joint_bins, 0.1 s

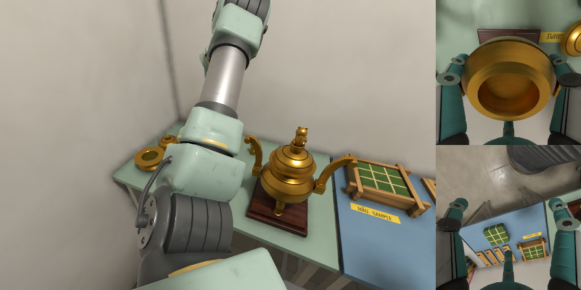R joints 117 17 -86 90 -108 126 122, 452 -32 287, 0 0 -100, 0 100 0, 142, tips 0 -82 147, 71 41 147, -71 41 147. L joints 146 38 108 81 -135 -67 -82, 216 717 144, 0 0 -100, -98 18 0, 142, tips 0 79 146, 68 -39 147, -71 -40 146. Torso joints 248. Base. Head 74 37. Camera 50 88 518, 22 77 -60, 96 -28 0

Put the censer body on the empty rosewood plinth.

128 128 128 128 128 128 128 255 128 128 128 128 128 128 128 128 128 127 128 129 128 128 129 128 231 128 128 128 128 128 128 128 128 128 128 128 128 128 128 128
